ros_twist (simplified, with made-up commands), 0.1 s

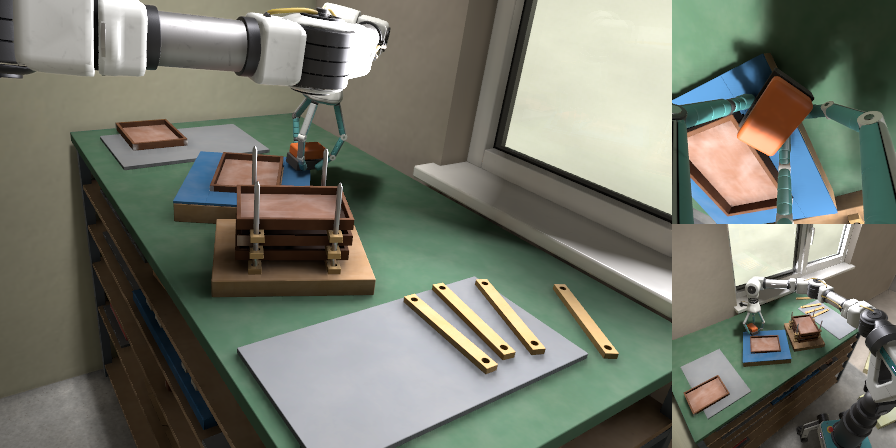R 561 -555 858, 1 14 -99, -80 -59 -9, 45, tips 0 -44 198, 17 14 197, -18 11 197. Base. Camera -606 -572 1290, 90 -4 -44, -1 -100 8

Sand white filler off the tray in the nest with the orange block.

twist: {linear: {x: 0.010, y: 0.079, z: -0.007}, angular: {x: 0.00, y: 0.00, z: 0.00}}
gripper: {position: 0.030}
thumb: {thumb_x: 0.000, thumb_y: 0.000, thumb_z: 0.000}
index: {index_x: 0.000, index_y: 0.000, index_z: 0.000}
middle: {middle_x: 0.000, middle_y: 0.000, middle_z: 0.000}
cmd_vel: {linear: {x: 0.000, y: 0.000}, angular: {z: 0.00}}
